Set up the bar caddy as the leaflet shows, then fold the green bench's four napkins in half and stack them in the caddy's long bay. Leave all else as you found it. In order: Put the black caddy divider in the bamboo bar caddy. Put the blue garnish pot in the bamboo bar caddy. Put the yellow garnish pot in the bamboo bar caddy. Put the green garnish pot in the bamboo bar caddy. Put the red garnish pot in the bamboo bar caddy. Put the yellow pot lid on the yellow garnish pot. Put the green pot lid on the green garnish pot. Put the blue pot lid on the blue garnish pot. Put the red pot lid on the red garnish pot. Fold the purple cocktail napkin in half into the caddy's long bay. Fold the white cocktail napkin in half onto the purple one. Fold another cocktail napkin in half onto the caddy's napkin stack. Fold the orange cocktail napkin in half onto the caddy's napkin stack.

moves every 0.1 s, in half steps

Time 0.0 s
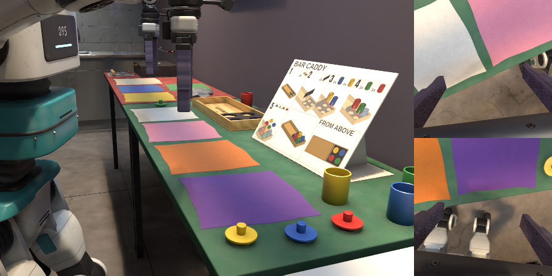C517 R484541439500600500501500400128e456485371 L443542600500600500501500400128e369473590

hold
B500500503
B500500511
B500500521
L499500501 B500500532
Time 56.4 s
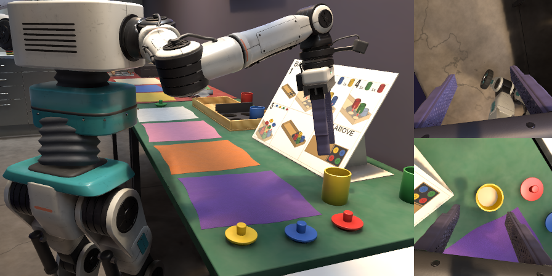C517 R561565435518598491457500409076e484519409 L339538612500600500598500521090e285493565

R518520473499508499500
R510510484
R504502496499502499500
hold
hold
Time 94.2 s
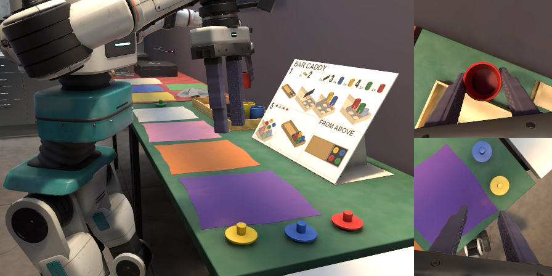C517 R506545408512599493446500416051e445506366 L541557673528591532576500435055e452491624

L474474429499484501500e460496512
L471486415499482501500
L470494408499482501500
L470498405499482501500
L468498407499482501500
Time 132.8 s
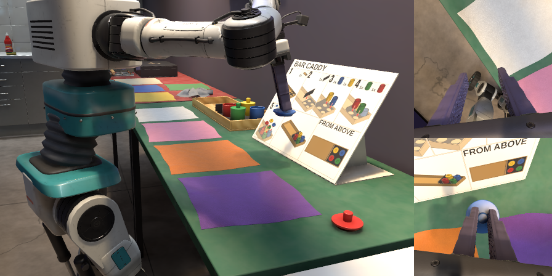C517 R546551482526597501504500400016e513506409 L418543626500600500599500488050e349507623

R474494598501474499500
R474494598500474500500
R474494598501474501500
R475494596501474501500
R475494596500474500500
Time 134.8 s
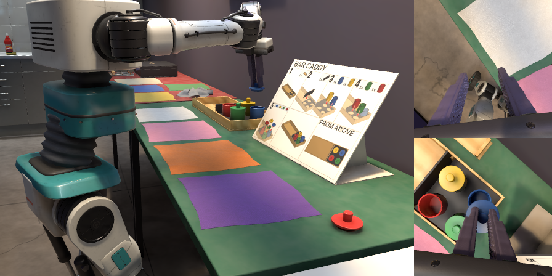C517 R543554587516597520578500437016e518503500 L418543626500600500599500488050e349508623

R516544544
R509556517501498499500
R504552504
R501538501
R501520499
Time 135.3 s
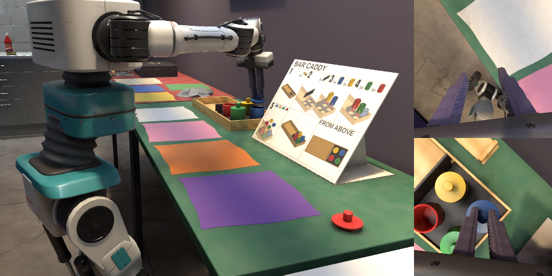C517 R544566591516596521579500439016e515508505 L418543626500600500599500488050e349508623

hold
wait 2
R499502499
R499506499
R500510497
R500510497
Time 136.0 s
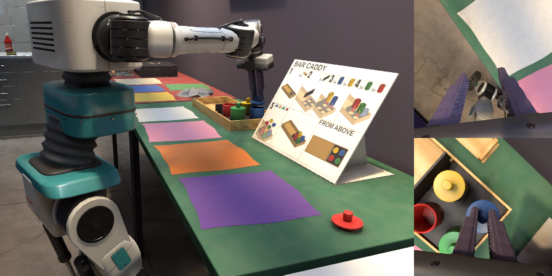C517 R544567591516596521579500439016e515509504 L418543626500600500599500488050e349508623

R500510500
R500512500
R500512500
R500512500
R500510500
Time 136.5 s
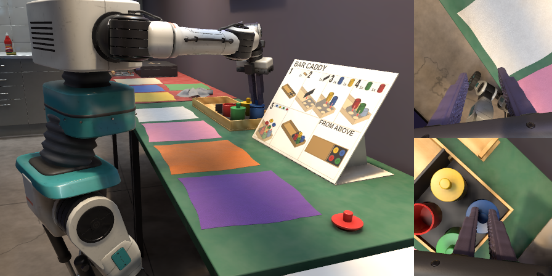C517 R544570590516596521579500439016e515511504 L418543626500600500599500488050e349508623

R500510500
R500508500
hold
R500502500
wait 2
R500502500500500500516
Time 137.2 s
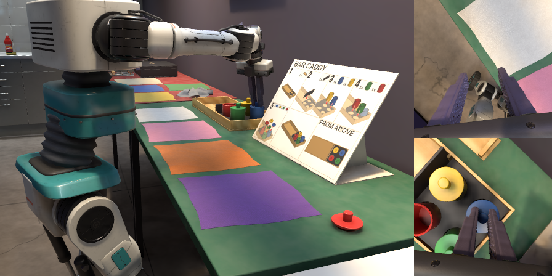C517 R544572590516596521579500439016e515512504 L418543626500600500599500488050e349508623

hold
hold
hold
hold
hold
R499478496
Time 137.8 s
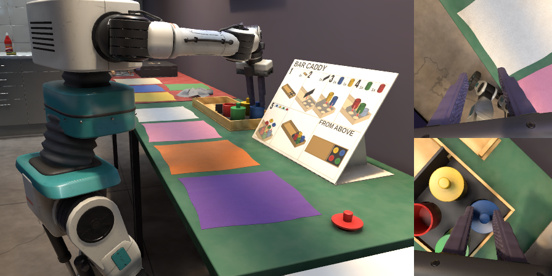C517 R544572590516596521579500439032e515512504 L418543626500600500599500488050e349508623

R496454490
R491434486
R489430477
R486444458500508500500
R481462436499516501503
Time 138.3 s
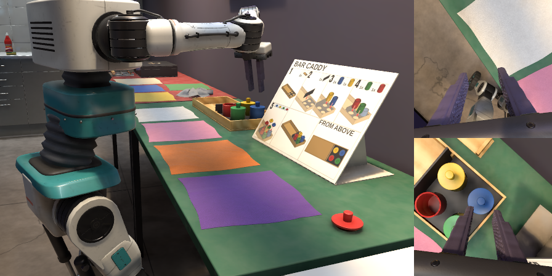C517 R541556582517596520577500436032e520505497 L418543626500600500599500488050e349508623

R480480418499522501500
R478490408499524501505
R477498404499526501500e529516419
R478500403499526501504
R484502403499524501500
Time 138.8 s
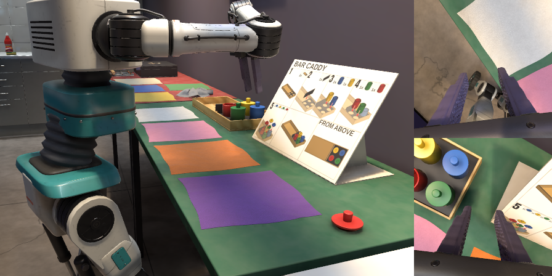C517 R535553557522596516560500420039e528507476 L418543626500600500599500488050e349507623

R487502402499524501500
R492502402499526501500
R498504402497526503500
R504508402497526503500
R509508402499526501500
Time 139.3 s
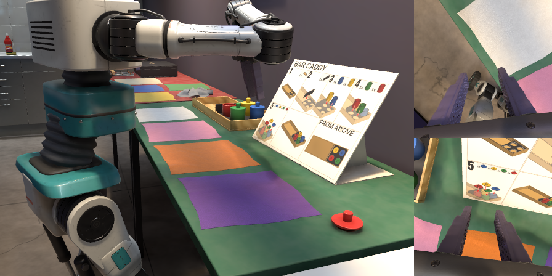C517 R535554530524596510539500408039e530508454 L418543626500600500599500488050e349507623

R515508405499526501500
R519510404499526501500
R522510404499526501500
R522510404499526501500
R525510404499526501500
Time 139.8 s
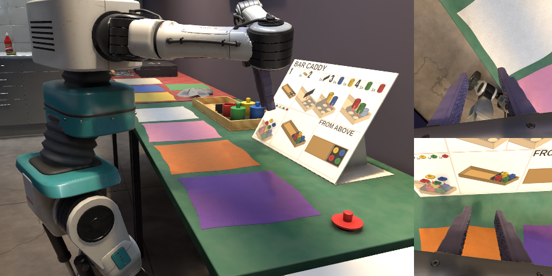C517 R540557504525597504516500401039e525509430 L418543626500600500599500488050e349507623

R525510404500526500500
R524510405499526499500
R522510404497526500500
R525510404499526501500
R525510404500526500500
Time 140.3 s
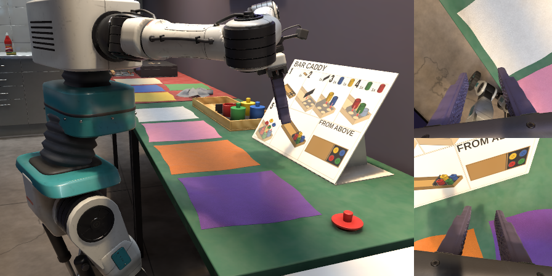C517 R547559477525597498491500400039e513508409 L418543626500600500599500488050e349507623

R522510404500526500500
R522510404500524500500
R522512404499524499500
R521512405499526499500e449496458
R519512404499524501500
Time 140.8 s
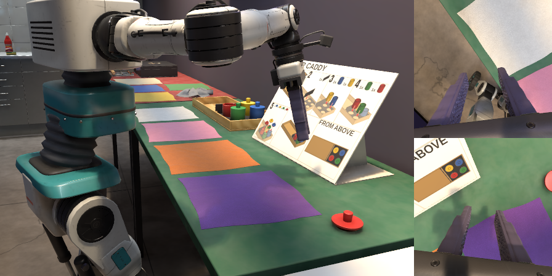C517 R553563451524597492467500406039e497504394 L418543626500600500599500488050e349507623

R519512404500522500500
R516514404499520499500
R515516405499518499500
R514516404500518500500
R512516402500518500500e460496483
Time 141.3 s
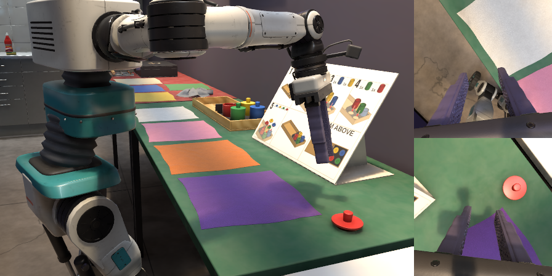C517 R557566427523597488452500412039e484502387 L418543626500600500599500488050e349507623

R512518405499516499500e467498487
R512518408499516499500e473498490
R512526428499514501500
R511534452500508500500
R510536476
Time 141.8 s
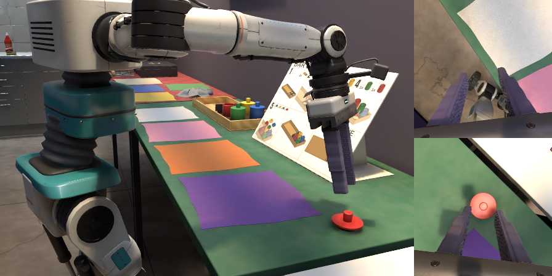C517 R560573405521597485441500419039e478501385 L418543626500600500599500488050e349508623

R507530490
R504518499
hold
hold
hold
hold
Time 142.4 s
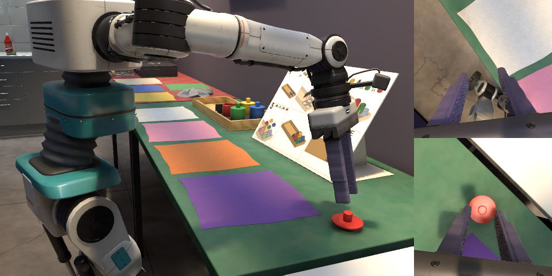C517 R561577404521597485441500419039e479501385 L418543626500600500599500488050e349508623

R501508499
R503518497
R504526499500502500500
R506532497
R507534496
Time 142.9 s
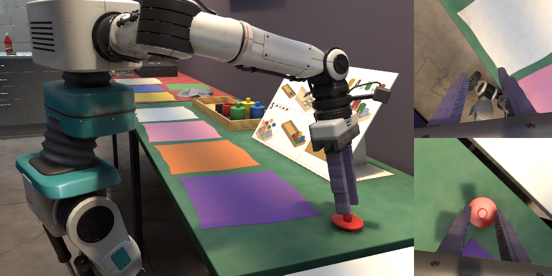C517 R562583403521597485440500420039e481501386 L418543626500600500599500488050e349508623

R508532497
R504524499
R501514499
R501508499
Re499508499
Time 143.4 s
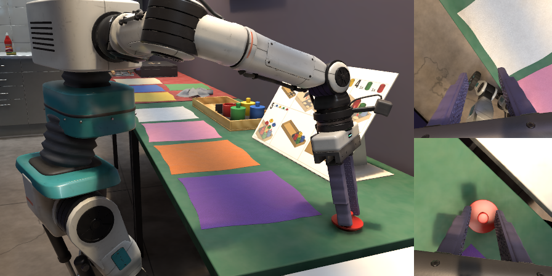C517 R563588403521597485440500420040e483502386 L418543626500600500599500488050e349508623

hold
R500502500
R500502500500500500492
hold
hold
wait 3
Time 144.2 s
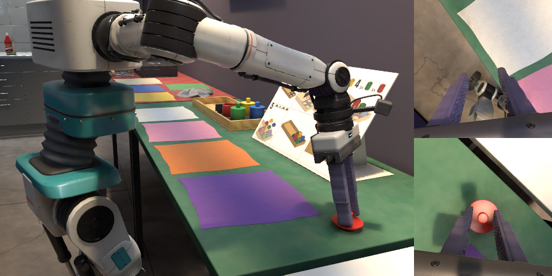C517 R563588403521597485440500420032e482503386 L418543626500600500599500488050e349507623

R501502501500500500492
hold
R500502500500500500492
hold
R500502500500500500492
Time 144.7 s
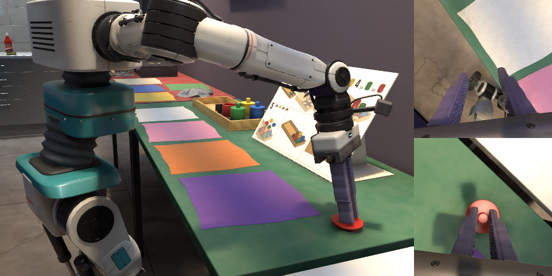C517 R563588403521597485440500420018e482503386 L418543626500600500599500488050e349507623

hold
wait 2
R500480503500500500493
R501454507
R500432511
R499422518500498500500
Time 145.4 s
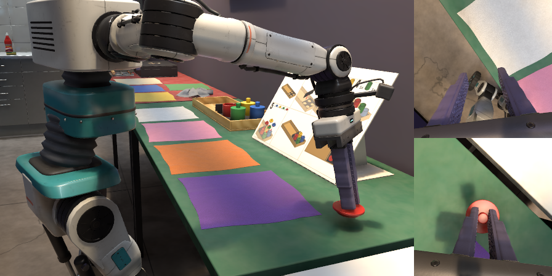C517 R564579404521597484440500420016e481502386 L418543626500600500599500488050e349507623

R495426534500494500500
R490436552500488500500e504506501
R488452572499482501500e513508504
R484464585499478501500e518504507
R479470592500476500500e526504511
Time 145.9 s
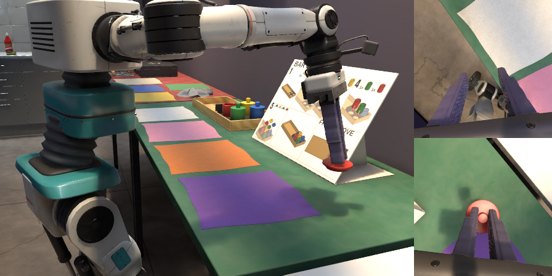C517 R561564418523596486449500414016e483502387 L418543626500600500599500488050e349508623

R478472596501476501500e530508513
R479474595501476501500
R479476595501476501500
R479476595500476500500
R476478595500476500500
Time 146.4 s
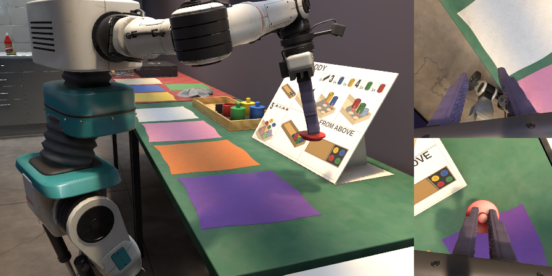C517 R555556446525596492473499404016e494504392 L418543626500600500599500488050e349508623

R475482596501476501500
R475484596501474501500
R477488598500474500500
R477492598500474500500
R475494596500474500500
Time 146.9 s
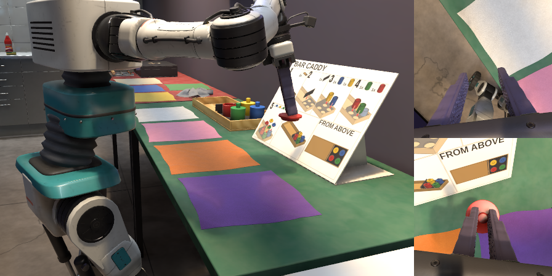C517 R548552473526597498497499400016e509506405 L418543626500600500599500488050e349508623

R474494598501474501500
R474494598501474501500e550502569 Le499500501
R474494598501474499500e547500575
R474494598501474499500e543500579
R474494598501474501500e537500582
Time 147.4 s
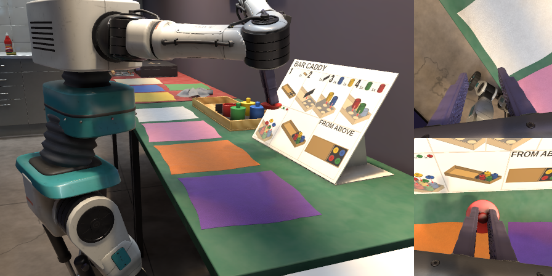C517 R540550500526597505521499402016e523508425 L418543626500600500599500488050e350508623

R474494598501474501500e533498580
R472496596501474499500
R472496599501474499500
R472494599501474501500
R474496598501474501500
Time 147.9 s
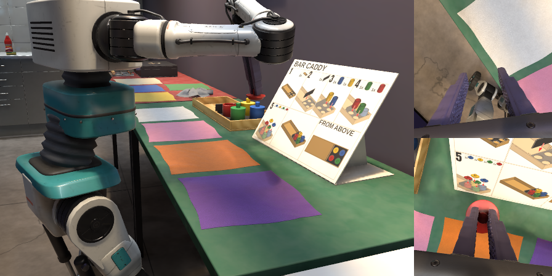C517 R533549527523597511545499411016e530507450 L418543626500600500599500488050e350508623

R477498598501474499500
R479500598501476499500
R479502598501478499500
R481504599503480500500
R482506598503480500500
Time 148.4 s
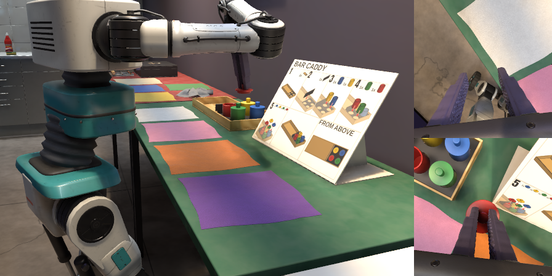C517 R527549554520597515563499423016e529506474 L418543626500600500599500488050e350508623

R484508599501480499500
R484508599501480499500
R484508599501480499500
R485508598503480500500
R484506599503480500500
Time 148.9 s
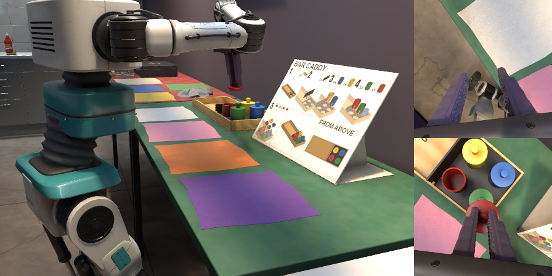C517 R522552582517597519577499436016e520505497 L418543626500600500599500488050e350508623

R485508598501482499500
R486518591501482499500
R488530575503484500500
R495544545
R500554520501498499500
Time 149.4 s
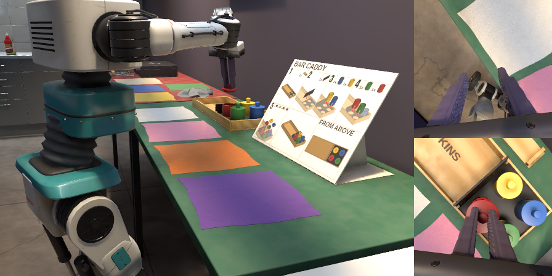C517 R518558603513597521585500448016e506505514 L418543626500600500599500488050e350508623

R503552506
R500540500
R501520499
hold
hold
